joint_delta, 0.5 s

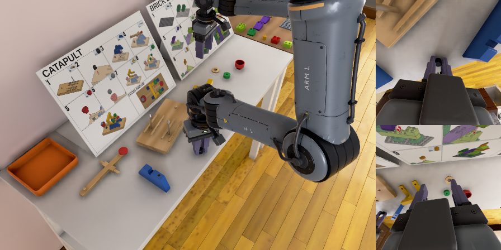R joints -5 1 -7 95 1 -90 6, 400 -204 107, 0 0 -100, 0 -100 0, 60. L joints -25 12 -24 99 -2 -71 -12, 220 157 16, 0 0 -100, -65 -76 0, 17. Torso joints 563. Base. Camera -43 705 782, 33 -59 -73, -87 -50 1

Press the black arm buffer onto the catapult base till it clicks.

R501500501499500500499500 L518493490553502428504483
